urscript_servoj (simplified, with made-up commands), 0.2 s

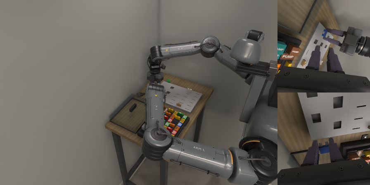R joints 112 18 -131 55 -70 48 40, 631 -222 78, -8 19 -98, -100 3 9, 28. L joints 101 20 -97 92 -37 5 10, 575 -122 154, 28 -71 -64, 25 -60 76, 22. Torso joints 382. Base. Camera 170 738 948, 40 -66 -64, -88 -47 -7
right: servoj([1.9570, 0.3061, -2.2865, 0.9663, -1.2245, 0.8366, 0.6982])
right: rq_move(178)
left: servoj([1.7686, 0.3558, -1.6868, 1.5970, -0.6461, 0.0838, 0.1761])
left: rq_move(196)
set_torso([0.382])
set_base([0.000, 0.000, 0.0000])

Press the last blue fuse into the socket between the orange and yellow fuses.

right: servoj([1.9594, 0.3686, -2.2536, 0.9827, -1.1662, 1.0595, 0.4971])
right: rq_move(189)
set_base([0.000, 0.000, 0.0002])
